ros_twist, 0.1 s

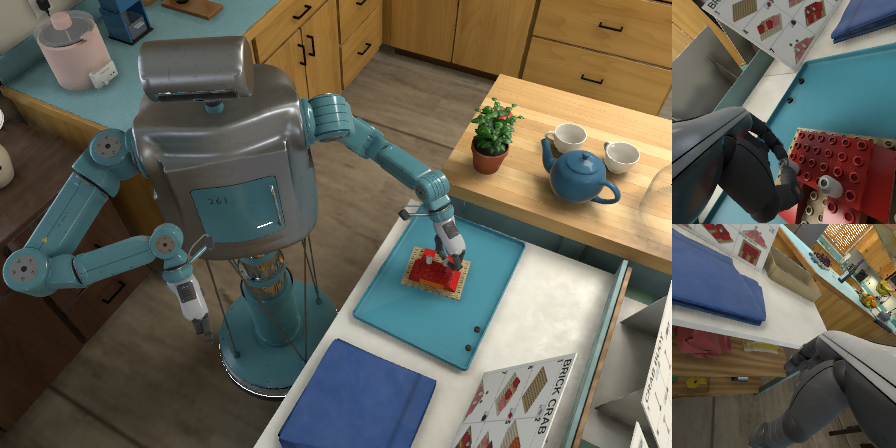R 352 -122 983, 0 0 -100, 99 16 0, 54, tips 15 0 124, 16 95 125, 6 43 74. L 251 502 875, 3 1 -100, -93 -37 -3, 4, tips 18 -33 106, 19 -59 108, 6 -44 64. Base. Camera 1050 115 2130, -62 8 -78, 19 98 -6

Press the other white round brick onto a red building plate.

right_twist: {linear: {x: 0.000, y: 0.000, z: 0.000}, angular: {x: 0.00, y: 0.00, z: 0.00}}
right_gripper: {position: 0.055}
right_thumb: {thumb_x: 0.000, thumb_y: 0.000, thumb_z: 0.000}
right_index: {index_x: 0.000, index_y: 0.000, index_z: 0.000}
right_middle: {middle_x: 0.000, middle_y: 0.000, middle_z: 0.000}
left_twist: {linear: {x: -0.004, y: 0.005, z: -0.030}, angular: {x: 0.00, y: 0.00, z: 0.00}}
left_gripper: {position: 0.000}
left_thumb: {thumb_x: 0.000, thumb_y: 0.000, thumb_z: 0.000}
left_index: {index_x: 0.000, index_y: 0.000, index_z: 0.000}
left_middle: {middle_x: 0.000, middle_y: 0.000, middle_z: 0.000}
cmd_vel: {linear: {x: 0.000, y: 0.000}, angular: {z: 0.00}}
